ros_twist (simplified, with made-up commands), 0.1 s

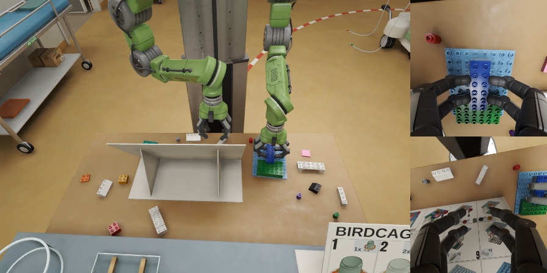R 230 -66 159, 0 0 -100, 35 94 0, 43, tips 19 -30 146, 18 29 146, -18 29 146, -18 -30 146. L 265 145 25, 1 0 -100, 32 95 1, 26, tips 18 23 129, 18 -20 129, -18 -20 129, -18 22 129. Base. Camera 842 -151 802, -68 5 -73, 15 99 -7

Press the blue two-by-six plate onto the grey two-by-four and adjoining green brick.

right_twist: {linear: {x: 0.000, y: 0.000, z: 0.000}, angular: {x: 0.00, y: 0.00, z: 0.00}}
right_gripper: {position: 0.043}
right_thumb: {thumb_x: 0.000, thumb_y: 0.000, thumb_z: 0.000}
right_index: {index_x: 0.000, index_y: 0.000, index_z: 0.000}
right_middle: {middle_x: 0.000, middle_y: 0.000, middle_z: 0.000}
right_ring: {ring_x: 0.000, ring_y: 0.000, ring_z: 0.000}
left_twist: {linear: {x: -0.006, y: 0.005, z: 0.001}, angular: {x: 0.00, y: 0.00, z: 0.00}}
left_gripper: {position: 0.011}
left_thumb: {thumb_x: 0.000, thumb_y: 0.000, thumb_z: 0.000}
left_index: {index_x: 0.000, index_y: 0.000, index_z: 0.000}
left_middle: {middle_x: 0.000, middle_y: 0.000, middle_z: 0.000}
left_ring: {ring_x: 0.000, ring_y: 0.000, ring_z: 0.000}
cmd_vel: {linear: {x: 0.000, y: 0.000}, angular: {z: 0.00}}
